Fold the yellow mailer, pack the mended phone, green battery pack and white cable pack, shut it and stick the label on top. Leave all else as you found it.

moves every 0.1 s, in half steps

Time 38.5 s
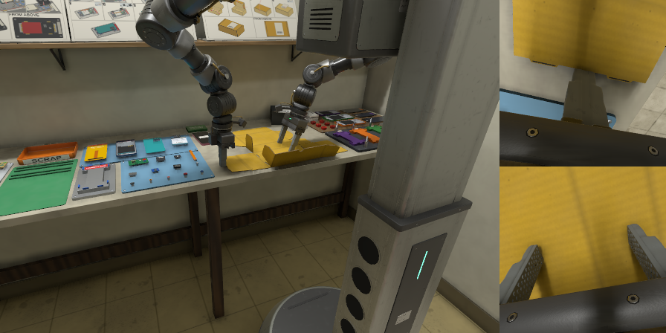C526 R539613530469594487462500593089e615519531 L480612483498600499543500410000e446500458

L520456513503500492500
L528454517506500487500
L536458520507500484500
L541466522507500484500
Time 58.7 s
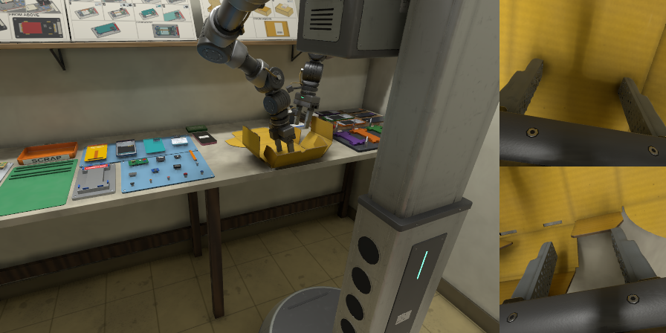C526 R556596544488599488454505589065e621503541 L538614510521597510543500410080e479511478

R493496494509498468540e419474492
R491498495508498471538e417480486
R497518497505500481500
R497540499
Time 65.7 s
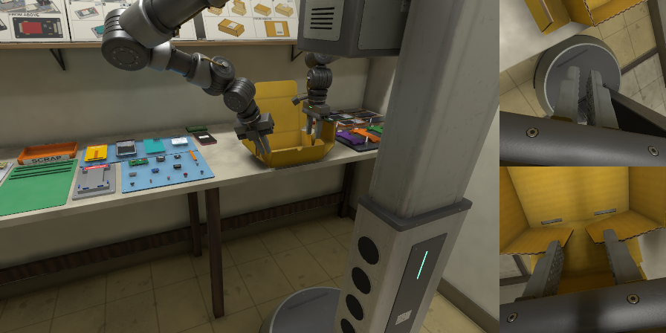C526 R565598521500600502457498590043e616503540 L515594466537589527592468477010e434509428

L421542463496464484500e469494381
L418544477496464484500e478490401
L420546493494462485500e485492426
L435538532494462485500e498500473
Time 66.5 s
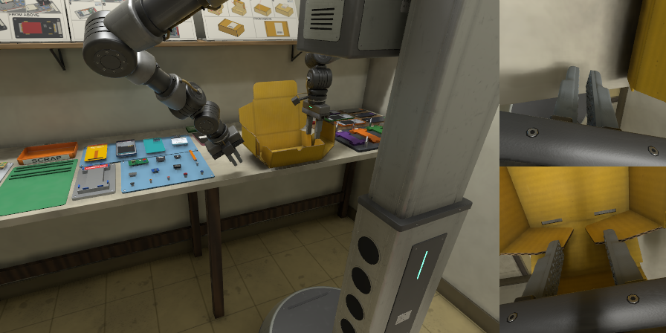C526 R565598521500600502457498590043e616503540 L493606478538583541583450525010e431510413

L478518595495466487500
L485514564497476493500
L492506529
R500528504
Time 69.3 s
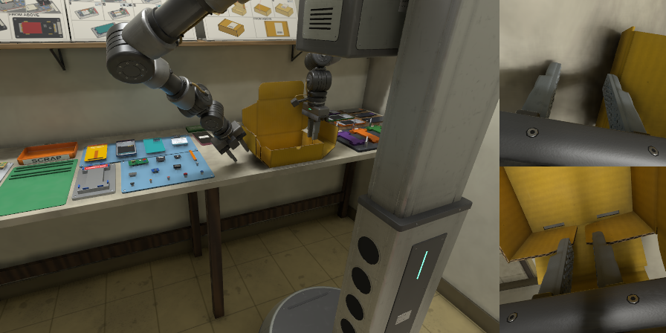C526 R564600521500600501461499592022e616504539 L496607496539580546576444532047e436515424

L532484520507494501510
L533486519509494501500
L529488519508494499505
L524480516507496497500
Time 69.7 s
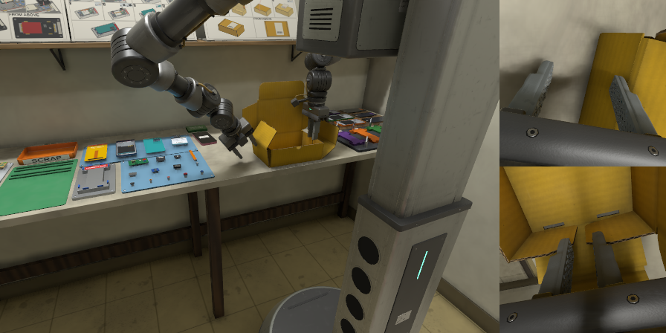C526 R565600521500600501462499592022e616504539 L502605499537577552575443532060e438518425

L514470514509496494500
L512458513509498494500
R500518496 L513456512507496495500
L525462520506496498500
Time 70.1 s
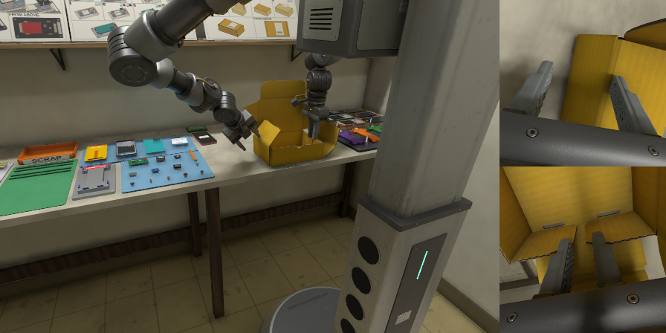C526 R564600521500600501462499592021e616504539 L505596502538573556573439531060e437517424

L538476524505494502497e512508523
L545494525503494514500
L543504522499494524494
L535512516497496529500
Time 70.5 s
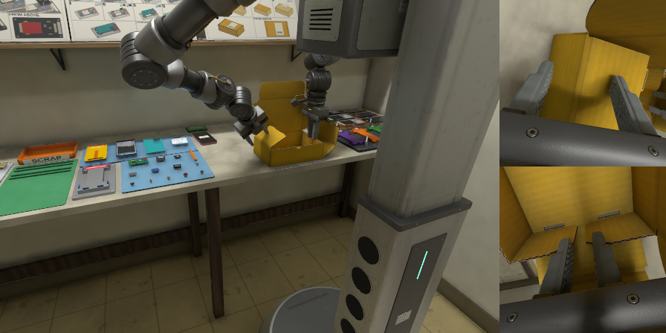C526 R564600520500600500462500592021e616505539 L513595506528576559578446533060e441520430

L526514511496496532490
L517516506494496535500
L513514506495496536488
L506516504493496537500e544514551
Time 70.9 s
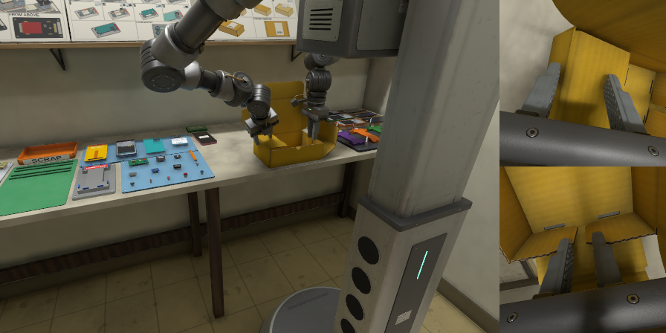C526 R564600520500600500462499592021e616505539 L516597507508582557587466536046e448524440

L503516503493496537500e547518548
L501520504496498538500
L501524504498498538493
L498530501499498535500
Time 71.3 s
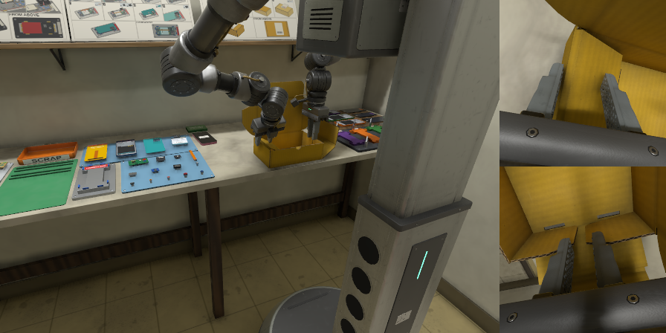C526 R564600520500600501462499592021e616505539 L516600507485582555592491539040e458528448

L498532501498500533485
L489538500497500529500
L487538501497502525490
L481530501498502527490
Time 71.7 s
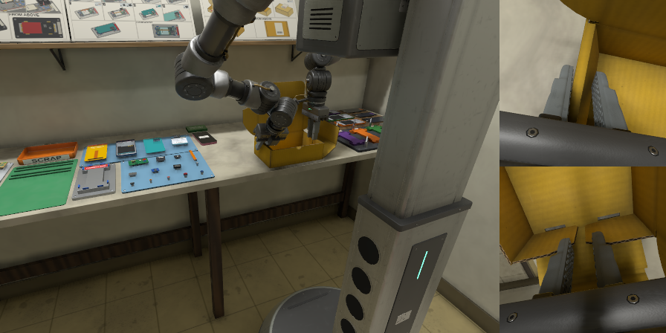C526 R564600520500600501462499592021e616504539 L514605507469577555592509538022e466531452

L481520501497502529500
L476518499495500530500
L475518497495498526497
hold
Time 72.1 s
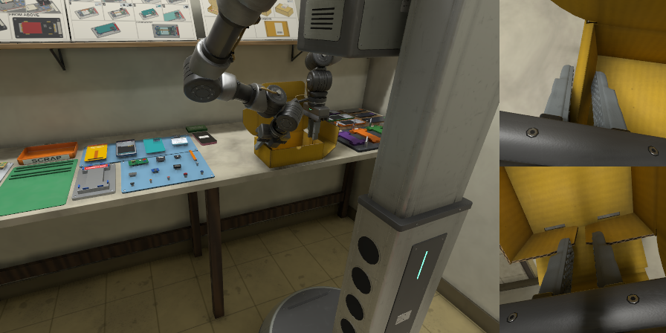C526 R565600520499600501462499592021e616505539 L512606506458572555590524537019e470533453

L482518499496496510500
hold
hold
hold
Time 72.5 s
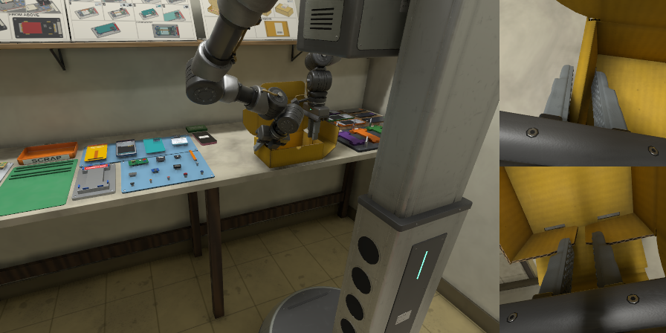C526 R565600520499600500462499592021e616505539 L511607506456572554589527537021e472535453

R498500501500500500500 L498502501500500500500
hold
hold
R500506500
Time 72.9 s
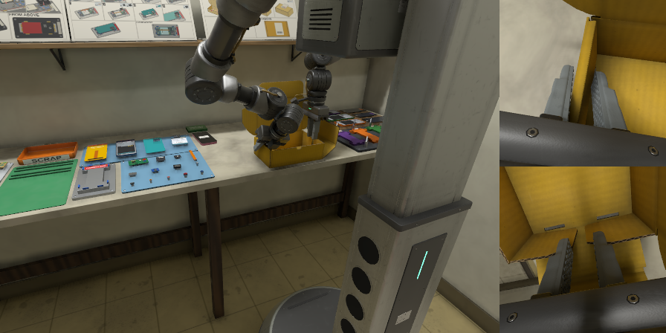C526 R564599521499600501462499592023e616504540 L511607507456572554589526537021e472534453

hold
hold
L495502498
L491504495497498503500
L491506495
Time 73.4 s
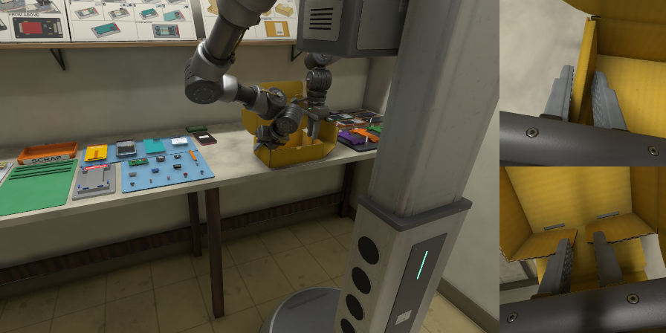C526 R564599521499600501461499592023e616504539 L511607506456572554589527537021e471534453

hold
hold
hold
L497512497501500497500
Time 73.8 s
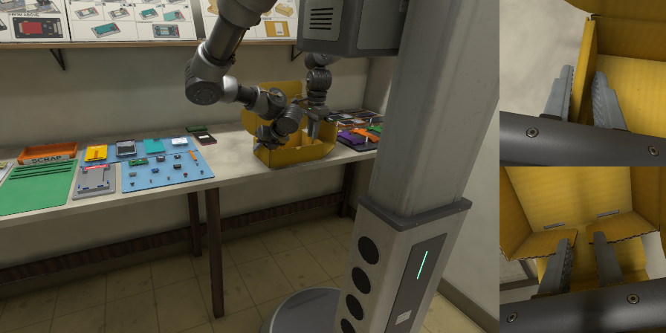C526 R564599521499600501462499592023e616504539 L511607506455572554589527537021e471535452

R500502500498502501500 L497518497502500495500
R501478491495514504500 L496522500503500492500
R504452479490528508500 L497522499503500490500
R516448465489538511497 L498520501
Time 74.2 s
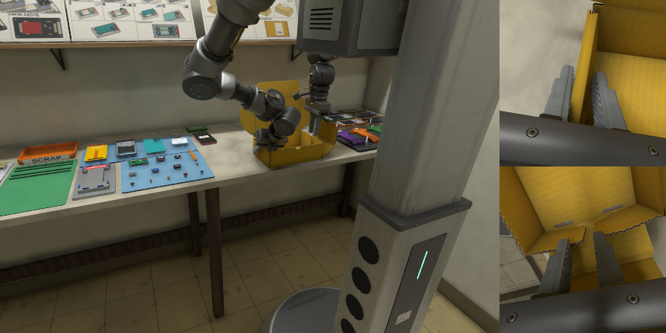C526 R565593518495600497473501596023e619503541 L511609506460573555590521538021e470532455

R535468454487538512500 L497522499501500497500
R547488445487538512500 L496524500
R551498445487538512500 L496526501
R549504446487538510500 L496526501
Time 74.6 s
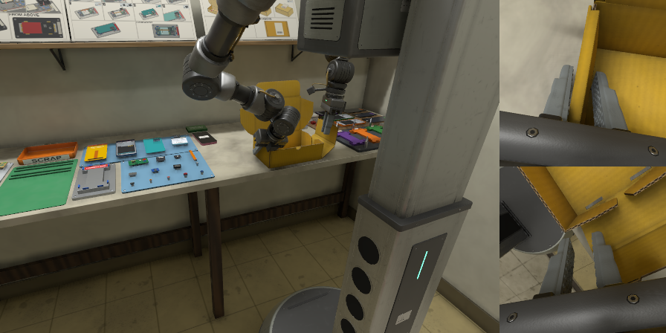C526 R574590507486599492499508600020e634505541 L511610505461574554590520538022e470532454

R551508449487538510500e589524486 L496526501
R555512459487538512500e601522479
R562518471487538512497
R563524490486538512500
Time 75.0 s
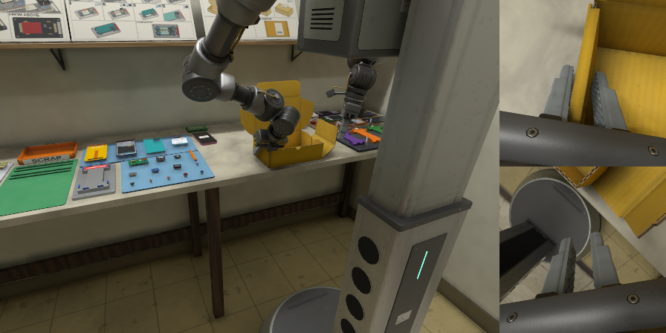C526 R586593499476596489524517596017e653510536 L511610505461575553590520538021e470533453

R561528508486538512500
R562532520487538512500
R562532527489538511497
R558534533490538513500
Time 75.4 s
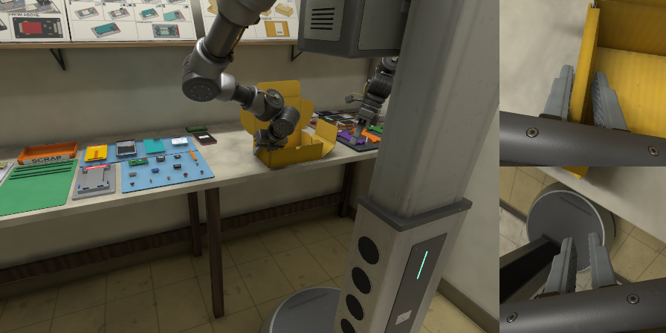C526 R599599502465593489546527584014e677511526 L511610505461575553590520538022e470533453

R550534538488538513500
R527534552488538513500
R498528565488538513500
R471522572489538511500e492508501
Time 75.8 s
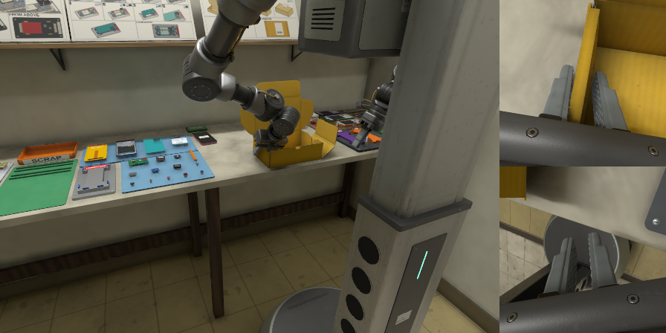C526 R603605512454589492563539567014e688510519 L511610505461575553590520538022e470533454

R455518570489538511497e478514509
R448516570489538511500
R450514569487538512496
R450514569487538512500
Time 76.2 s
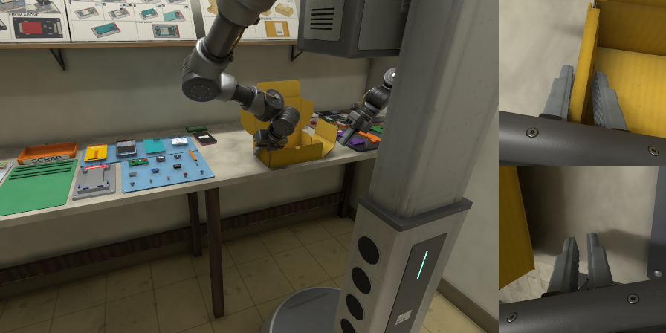C526 R594608526446584498575549545010e684514520 L511610505461575553590520538022e470533454

R454514564489536511500
R470510542494524507500
R486504519
R496500506
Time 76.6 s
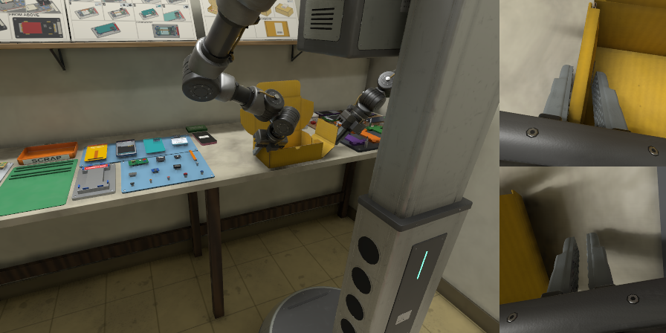C526 R589609532443582502578553533010e680517520 L511610505461575553590520538022e470533454

hold
hold
hold
R491496504498500501503 L497518503
R483492505497500503510 L494516502
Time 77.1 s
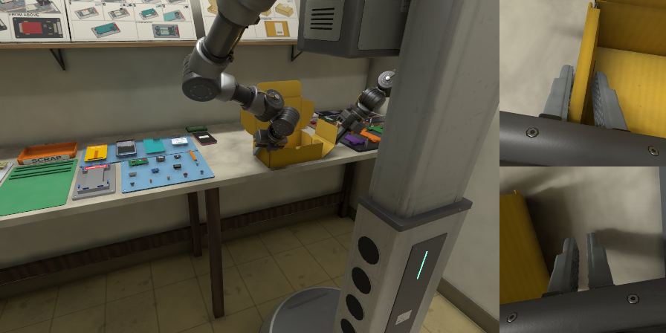C526 R588608532442582502578554533014e680517520 L511610505461575553590520538022e470533454

R479494502 L494512502
R480502499500500500506 L494510502
R477504496501502502500
R472504494501502504512
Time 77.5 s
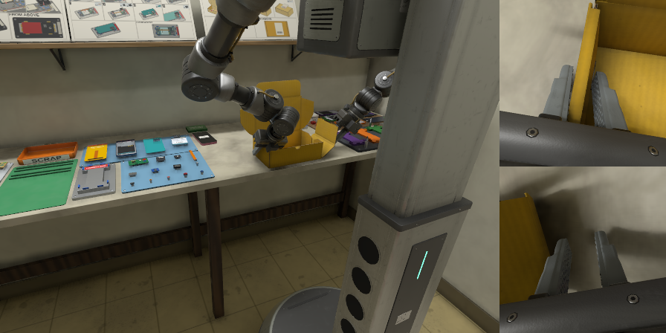C526 R584608532441581502577555532033e678518521 L511610505461575553590520538022e469533453

R469500493501504504500 L494510502
R467494492503504503509
R462488491505504502500e486506503
R462484491507504501508
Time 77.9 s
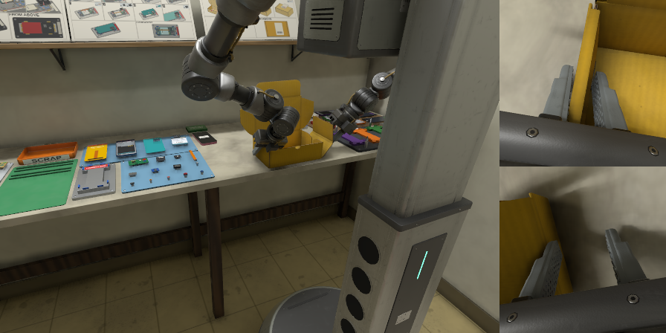C526 R578606530439579506576556532054e675521520 L511610505461575554590520538022e469532454

R462484491506506504500
R465488493505506507505
R471482497504504509500
R478470500502504510500
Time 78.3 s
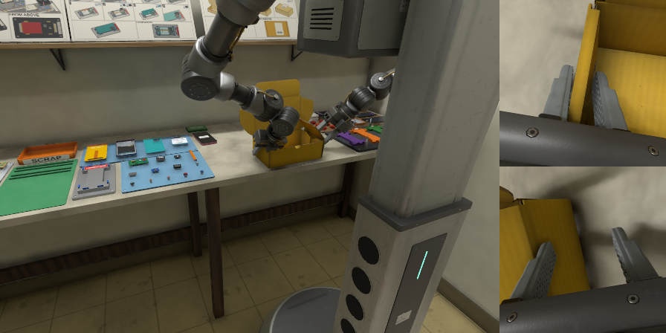C526 R572603529436576511575559531060e674523520 L510610505461575554590520538022e469532454

R483460500502504510500
R480456499501502508500
R468464496502504506500
R456478492505506502497
